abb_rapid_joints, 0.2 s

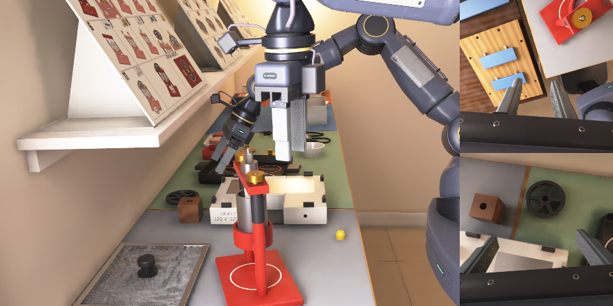R joints 6 38 8 76 -23 36 -6, 671 -222 108, 52 15 -84, 26 -97 -1, 109. L joints 4 15 4 64 -21 100 -27, 457 341 306, 1 0 -100, -39 -92 0, 39. Torso joints 479. Base. Camera 431 1012 500, 16 -95 -28, -99 -15 -7
T_ROB_R: MoveAbsJ [5.9,38.1,8.4,76.2,-23.2,35.9,-6.2], vmax, fine, tool0;
T_ROB_R: g_MoveTo 109.3;
T_ROB_L: MoveAbsJ [4.0,15.0,4.3,63.5,-21.5,100.3,-26.9], vmax, fine, tool0;
T_ROB_L: g_MoveTo 39.2;
Set_torso [478.9];
Set_base [0.0,0.0,0.0];

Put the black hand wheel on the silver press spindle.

T_ROB_R: MoveAbsJ [6.3,47.8,8.5,65.0,-23.2,36.5,-8.3], vmax, fine, tool0;
T_ROB_L: MoveAbsJ [6.8,13.0,1.8,63.2,-20.8,101.3,-24.0], vmax, fine, tool0;
Set_base [-0.1,-0.1,0.0];
